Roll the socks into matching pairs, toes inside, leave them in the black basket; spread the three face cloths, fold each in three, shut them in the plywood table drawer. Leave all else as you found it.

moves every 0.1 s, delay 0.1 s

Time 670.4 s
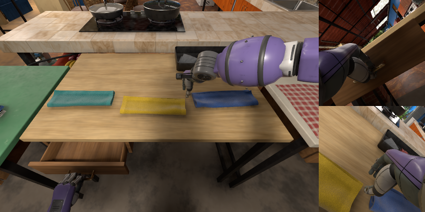C549 R528608369500600500496500600032t515523625i521571625m504570625r488571622e579528297 L421650288500568573499573432000t516456623i522446625m504449625r488445622e385572243 E500549

L501497481
L501497481
L501497482
L501497482
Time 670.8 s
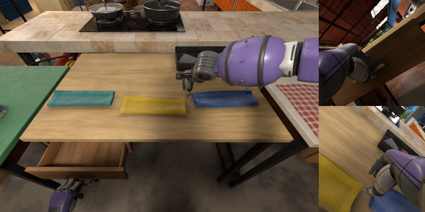C549 R528608369500600500496500600032t515523625i521571625m504570625r488571622e579528297 L421650283500568573499573432000t516455623i522446625m504449625r488445622e385572241 E500549

L501498481
L501498481
L501497481
L501497482
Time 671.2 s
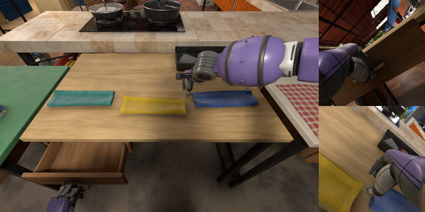C549 R528608369500600500496500600032t515523625i521571625m504570625r488571622e579528297 L421651278500568573499573432000t516455623i522446625m504449625r488445622e385573239 E500549

L501497482
L501497486
hold
hold
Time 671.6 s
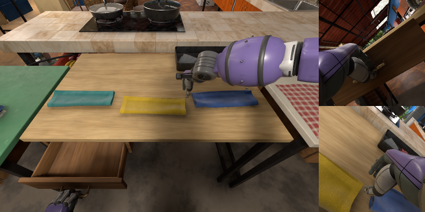C549 R528608369500600500496500600032t515523625i521571625m504570625r488571622e579528297 L421651274500568573499573432000t516455623i522446625m504449625r488445622e385574237 E500549

hold
L501497491
L501497489
L501497487
L501497487
L501497487
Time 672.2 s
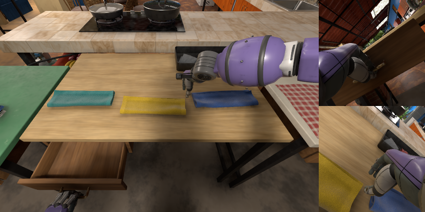C549 R528608369500600500496500600032t515523625i521571625m504570625r488571622e579528297 L421651273500568573499573432000t516455623i522446625m504449625r488445622e385574237 E500549

L501497487
L501497487
L501497487
L501497487
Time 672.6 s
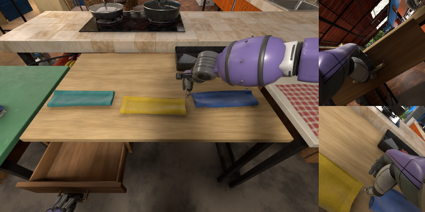C549 R528608369500600500496500600032t515523625i521571625m504570625r488571622e579528297 L421651271500568573499573432000t516455623i522446625m504449625r488445622e385574236 E500549

L501497486
L501497486
L501497487
L501497487
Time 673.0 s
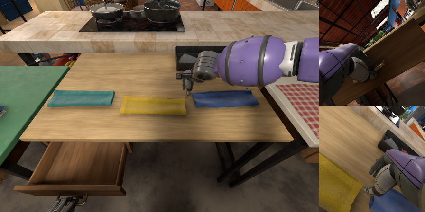C549 R528608369500600500496500600032t515523625i521571625m504570625r488571622e579528297 L421651268500568573499573432000t516455623i522446625m504449625r488445622e385575235 E500549

L501497487
L501497487
L501497487
L501497486
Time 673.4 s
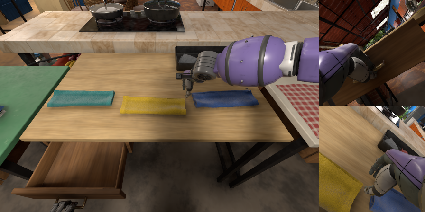C549 R528608369500600500496500600032t515523625i521571625m504570625r488571622e579528297 L421651266500568573499573432000t516455623i522446625m504449625r488445622e385575234 E500549

L501497486
L501497487
L502497487
L502497487
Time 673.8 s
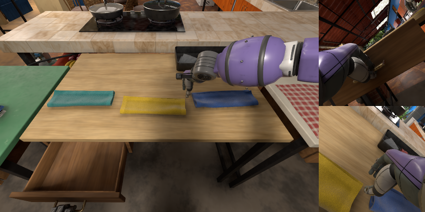C549 R528608369500600500496500600032t515523625i521571625m504570625r488571622e579528297 L421651263500568573499573432000t516455623i522446625m504449625r488445622e386576233 E500549

L501497487
L501497487
L502497487
L502497487
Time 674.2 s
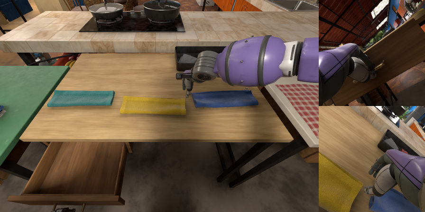C549 R528608369500600500496500600032t515523625i521571625m504570625r488571622e579528297 L421651261500568573499573432000t516455623i522446625m504449625r488445622e386576232 E500549

L501497486
L501497486
L502497487
L502497487
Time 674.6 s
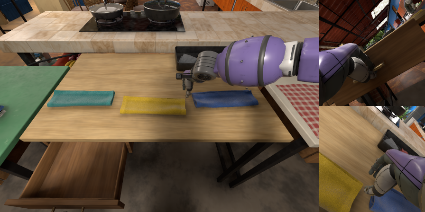C549 R528608369500600500496500600032t515523625i521571625m504570625r488571622e579528297 L421651258500568573499573432000t516455623i522446625m504449625r488445622e386577231 E500549

L502497487
L502497487
L502497487
L502497487
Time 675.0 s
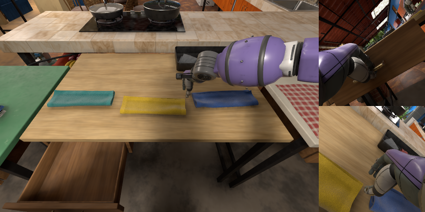C549 R528608369500600500496500600032t515523625i521571625m504570625r488571622e579528297 L421651256500568573499573432000t515455623i522446625m504449625r488445622e387577230 E500549

L502497487
L502497487
L502497487
L502497486
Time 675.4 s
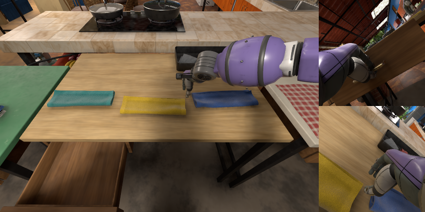C549 R528608369500600500496500600032t515523625i521571625m504570625r488571622e579528297 L421651253500568573499573432000t515455623i522446625m504449625r488445622e387578229 E500549

L502497486
L502497487
L502497488
L502497487
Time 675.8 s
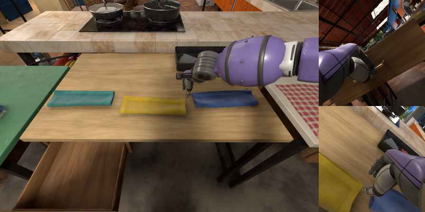C549 R528608369500600500496500600032t515523625i521571625m504570625r488571622e579528297 L421651250500568573499573432000t515455623i522446625m504449625r488445622e387578227 E500549

L502497486
L502497487
L502497487
L502497487
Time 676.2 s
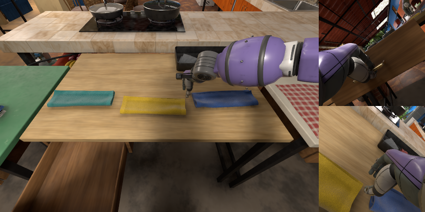C549 R528608369500600500496500600032t515523625i521571625m504570625r488571622e579528297 L421651248500568573499573432000t515455623i522446625m504449625r488445622e388579226 E500549

L502497487
L502497487
L502497487
L502497487
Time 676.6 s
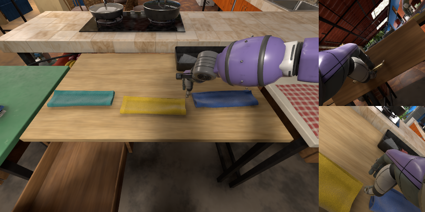C549 R528608369500600500496500600032t515523625i521571625m504570625r488571622e579528297 L421651245500568573499573432000t515455623i522446625m504449625r488445622e388579225 E500549

L502497487
L502497487
L502497487
L502497487
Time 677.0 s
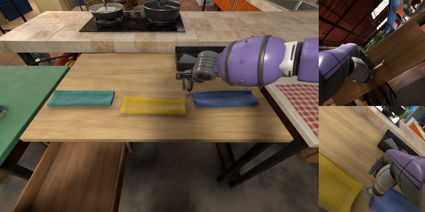C549 R528608369500600500496500600032t515523625i521571625m504570625r488571622e579528297 L421651243500568573499573432000t515455623i522446625m504449625r488445622e389580224 E500549

L502497487
L502497487
L502497487
L502497487
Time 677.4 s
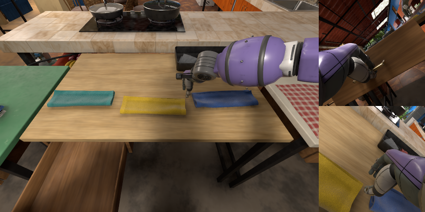C549 R528608369500600500496500600032t515523625i521571625m504570625r488571622e579528297 L421651241500568573499573432000t515455623i522446625m504449625r488445622e389580223 E500549

L502497486
L502497486
L502497487
L502497487
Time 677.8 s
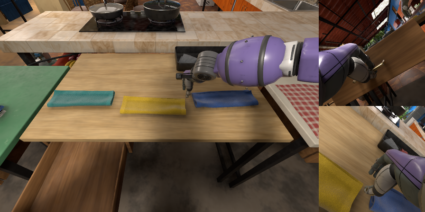C549 R528608369500600500496500600032t515523625i521571625m504570625r488571622e579528297 L421651238500568573499573432000t515454623i522446625m504449625r488445622e390581221 E500549

L502497487
L502497487
L502497487
L502497487
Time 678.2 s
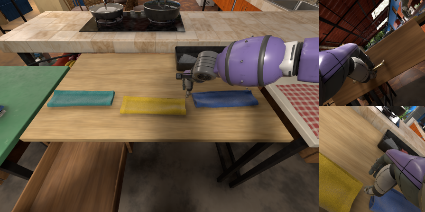C549 R528608369500600500496500600032t515523625i521571625m504570625r488571622e579528297 L421651235500568573499573432000t515454623i522446625m504449625r488445622e390581219 E500549

L502497487
L502497486
L502497487
L502497487
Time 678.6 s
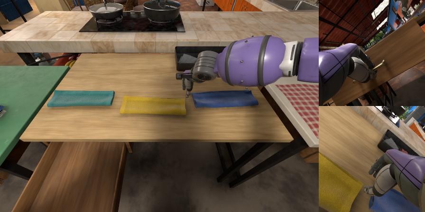C549 R528608369500600500496500600032t515523625i521571625m504570625r488571622e579528297 L421651233500568573499573432000t515454623i522446625m504449625r488445622e390581216 E500549

L502497487
L502497486
L502496484
L500500499500500500500
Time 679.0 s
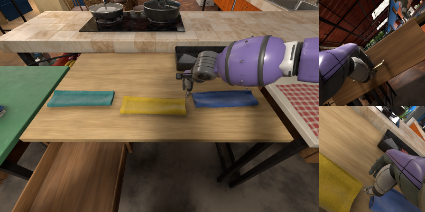C549 R528608369500600499496501600032t515523625i521571625m504570625r488571622e579528296 L421651231500568573499573432000t516453623i522444625m503448625r488443622e391581214 E500549

hold
hold
Lt505468480i497523489r500505498
hold
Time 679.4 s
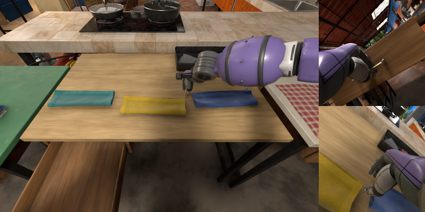C549 R528608369500600500496500600032t515523625i521571625m504570625r488571622e579528297 L421652233500568573499573432000t515452622i522446625m504450624r488446621e390580215 E500549

L500500499
L500500500r501506498
hold
hold
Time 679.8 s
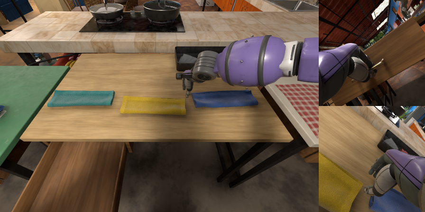C549 R528608369500600500496500600032t515523625i521571625m504570625r488571622e579528297 L421652233500568573499573432000t515451622i521445625m504450624r487447622e391581215 E500549

Lm501508495
Lt503483492i499512495m501504498r500503499
Lt500499500i500501500m500500501r500499500
Lt500502499i500498500m500499500
Lt499502499i500498500m499498500r500498500
Lt499502499i500498500m500497500r500498500
Lt499503500i500497500m500497500r500497500
Lt499511501i500492500m500490500r500492500
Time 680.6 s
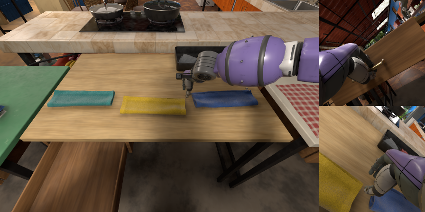C549 R528608369500600500496500600032t515523625i521571625m504570625r488571622e579528297 L421652233500568573499573432000t515454621i522442626m503448624r487444622e390581215 E500549

Lt499517502i499489500m500487501r500491499
Lt500515502i499492500m500488501r500491500
Lt501509502i499497500
Lt501504501
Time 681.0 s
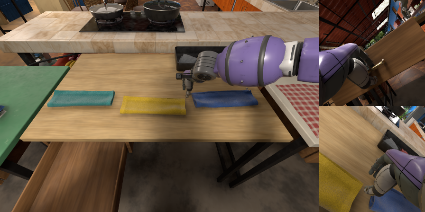C549 R528608369500600500496500600032t515523625i521571625m504570625r488571622e579528297 L421652233500568573499573432021t514469623i521432626m503435625r487435621e390581215 E500549

Li500501500
hold
Lt500501500
L500499499
L500497497
L500496497e498496495
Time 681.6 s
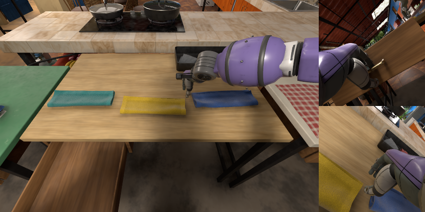C549 R528608369500600500496500600032t515523625i521571625m504570625r488571622e579528297 L421652232500568573499573432026t515473624i521433625m503433625r487432622e390580215 E500549

Le498496493
L500499499
L500499499
Le499498496
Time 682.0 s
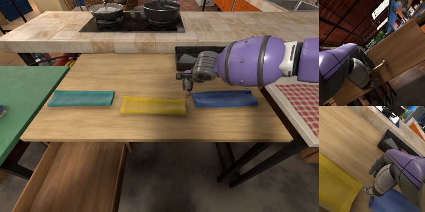C549 R528608369500600500496500600032t515523625i521571625m504570625r488571622e579528297 L421651231500568573499573432026t515474624i521433625m503433625r487432622e390579213 E500549

hold
hold
hold
L500495492e499496493
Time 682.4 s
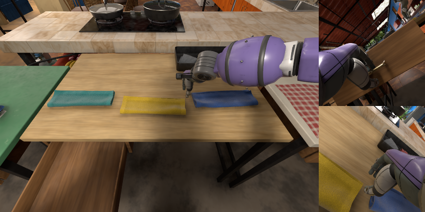C549 R528608369500600500496500600032t515523625i521571625m504570625r488571622e579528297 L421650231500568573499573432026t515474624i521433625m503433625r487432622e389578212 E500549

L500489485e497492487
L500486485e495489488
L500484491e493487492
L500479497e490483494
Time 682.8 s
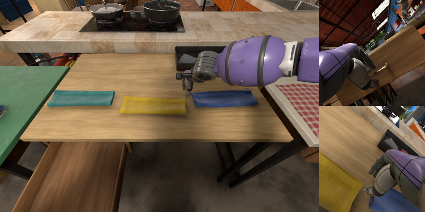C549 R528608369500600500496500600032t515523625i521571625m504570625r488571622e579528297 L421646227500568573499573432026t515474624i521433625m503433625r487432622e388576208 E500549

L501474501e487478496
L502471503499500500500e485475499
L502469505e486474499
L502472507500500499500e488476500
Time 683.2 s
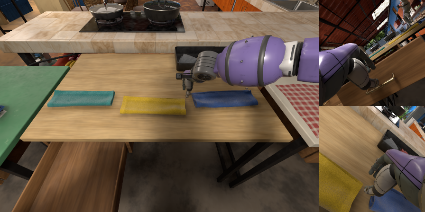C549 R528608369500600500496500600032t515523625i521571625m504570625r488571622e579528297 L421636226499569572499572431026t515474624i521433625m503433625r487432622e383567206 E500549

L502478507500501499500
L502487505
L501495502500500500500
L500500500
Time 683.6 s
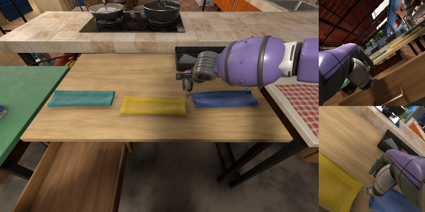C549 R528608369500600500496500600032t515523625i521571625m504570625r488571622e579528297 L422626229500570572499572430026t515474624i521433625m503433625r487432622e379559207 E500549

hold
hold
hold
L501494509499500500500t500506500i500494500m501494500r500494500
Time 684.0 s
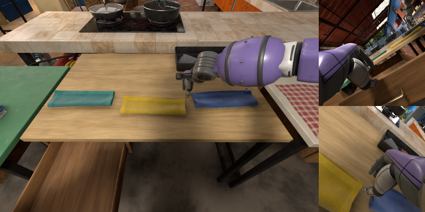C549 R528608369500600500496500600032t515523625i521571625m504570625r488571622e579528297 L422626229500570572500572430026t515474624i521433625m503433625r487432622e379559207 E500549

L502489519t500507500i500493500m501493500r500493500
L502488529499500500500
L502489535498500500500
L503490540
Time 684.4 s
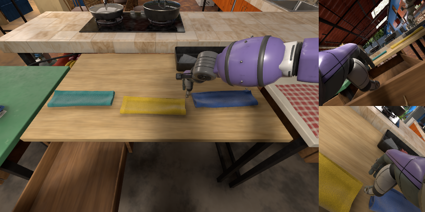C549 R528608369500600500496500600032t515523625i521571625m504570625r488571622e579528297 L423622237500571571500571429039t515480624i521426626m504426625r487426622e376555211 E500549

L503491542498500500500
L504491542498501500500
L504491542497502500500
L505492541495504501500
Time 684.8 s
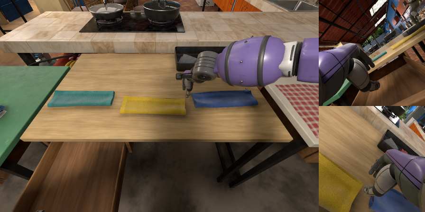C549 R528608369500600500496500600032t515523625i521571625m504570625r488571622e579528297 L424618255500573568499568427040t515480624i521426626m504426625r487425622e373548218 E500549

L506492541494506502500
L507492542493507502500
L508493542493507502500
L509493542493507502500
